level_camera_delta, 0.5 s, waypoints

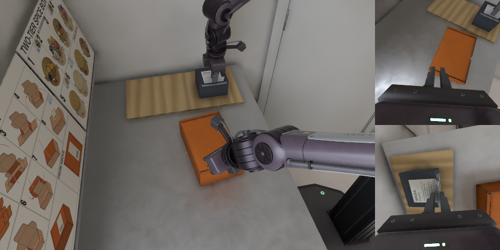R 69 673 828, -2 99 13, 15 13 -98, 12. L 39 628 428, -34 80 50, 82 0 57, 12. Base. Camera 1653, -4 75 66, 100 5 0

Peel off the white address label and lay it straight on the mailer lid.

R499506506501500500489 L498501502500500500500 B500500500
